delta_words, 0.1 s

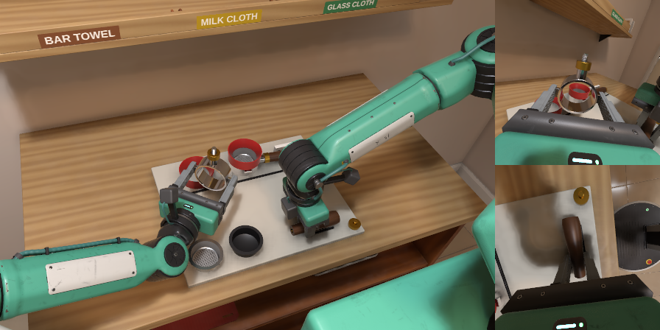R 183 729 512, 20 98 8, 37 0 -93, 25. L -20 640 561, 36 0 93, 93 0 -36, 81. Base. Camera 759, 6 73 68, 100 -8 0

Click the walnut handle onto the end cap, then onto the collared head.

R right 0 tipaway 0 close 25 L up 1 tipaway 0 close 10 B500500500
